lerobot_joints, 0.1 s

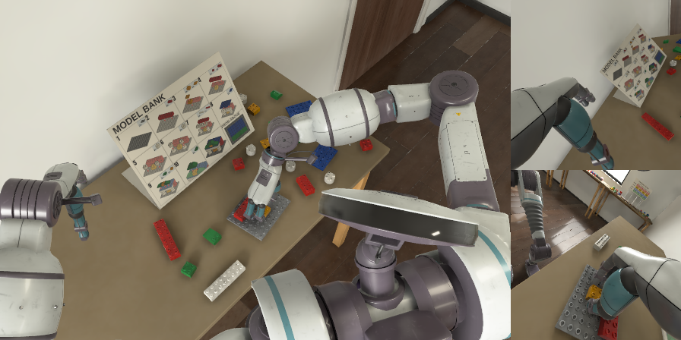R joints 128 27 -103 111 119 -55 -58, 531 107 32, 0 0 -100, -63 77 0, 31, tips 22 33 153, 30 84 154, 6 84 154. L joints 110 108 -48 122 98 -75 18, 498 552 332, 0 1 -100, -100 0 0, 119, tips 22 14 152, 30 -130 154, 6 -130 154. Torso joints 290. Base. Camera -93 307 1240, 53 -15 -84, -28 -96 0
{"right_j1.pos": 127.9, "right_j2.pos": 26.6, "right_j3.pos": -102.9, "right_j4.pos": 110.6, "right_j5.pos": 119.4, "right_j6.pos": -54.8, "right_j7.pos": -58.5, "right_grip.pos": 26, "right_thumb_x.pos": 22.0, "right_thumb_y.pos": 32.8, "right_thumb_z.pos": 152.7, "right_index_x.pos": 30.2, "right_index_y.pos": 83.6, "right_index_z.pos": 154.4, "right_middle_x.pos": 5.9, "right_middle_y.pos": 83.8, "right_middle_z.pos": 154.0, "left_j1.pos": 110.3, "left_j2.pos": 108.5, "left_j3.pos": -48.3, "left_j4.pos": 122.2, "left_j5.pos": 97.5, "left_j6.pos": -74.7, "left_j7.pos": 18.3, "left_grip.pos": 100, "left_thumb_x.pos": 21.5, "left_thumb_y.pos": 13.5, "left_thumb_z.pos": 151.9, "left_index_x.pos": 29.9, "left_index_y.pos": -129.7, "left_index_z.pos": 153.6, "left_middle_x.pos": 5.8, "left_middle_y.pos": -130.2, "left_middle_z.pos": 154.5, "t1.pos": 290.1, "forward.pos": 0.0, "left.pos": 0.0, "turn_left.pos": 0.0}

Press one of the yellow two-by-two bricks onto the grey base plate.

{"right_j1.pos": 129.0, "right_j2.pos": 26.8, "right_j3.pos": -102.6, "right_j4.pos": 111.0, "right_j5.pos": 120.3, "right_j6.pos": -55.1, "right_j7.pos": -58.2, "right_grip.pos": 28, "right_thumb_x.pos": 22.0, "right_thumb_y.pos": 32.0, "right_thumb_z.pos": 152.9, "right_index_x.pos": 30.2, "right_index_y.pos": 85.2, "right_index_z.pos": 154.3, "right_middle_x.pos": 5.9, "right_middle_y.pos": 85.4, "right_middle_z.pos": 153.9, "left_j1.pos": 111.1, "left_j2.pos": 108.2, "left_j3.pos": -48.5, "left_j4.pos": 122.1, "left_j5.pos": 97.4, "left_j6.pos": -75.3, "left_j7.pos": 18.4, "left_grip.pos": 100, "left_thumb_x.pos": 21.5, "left_thumb_y.pos": 13.5, "left_thumb_z.pos": 151.9, "left_index_x.pos": 29.9, "left_index_y.pos": -129.6, "left_index_z.pos": 153.6, "left_middle_x.pos": 5.8, "left_middle_y.pos": -130.2, "left_middle_z.pos": 154.5, "t1.pos": 288.1, "forward.pos": 0.0, "left.pos": 0.0, "turn_left.pos": 0.0}
